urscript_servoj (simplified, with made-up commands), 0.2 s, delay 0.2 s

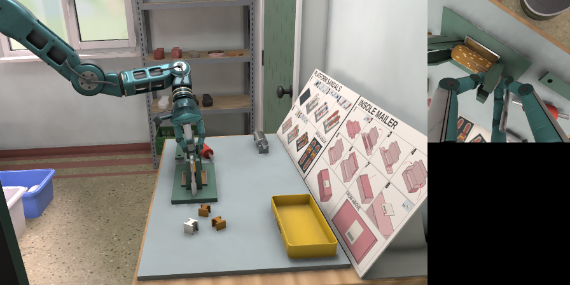R joints -17 35 60 -51 -99 -78, 579 36 981, 14 -17 -97, -2 98 -18, 16, tips 0 -34 152, 6 3 153, -6 3 154. Torso joints 835. Base. Camera 650 -986 1413, -1 93 -37, 100 -1 -4
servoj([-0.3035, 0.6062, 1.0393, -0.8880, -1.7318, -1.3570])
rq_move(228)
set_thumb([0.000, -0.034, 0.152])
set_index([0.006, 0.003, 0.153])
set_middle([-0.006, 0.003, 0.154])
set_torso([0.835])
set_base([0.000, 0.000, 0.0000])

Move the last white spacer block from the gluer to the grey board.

servoj([-0.3041, 0.6061, 1.1886, -0.9127, -1.8249, -1.4759])
rq_move(234)
set_thumb([0.000, -0.027, 0.150])
set_index([-0.008, -0.004, 0.145])
set_middle([0.007, -0.004, 0.145])
set_base([0.000, 0.000, -0.0003])
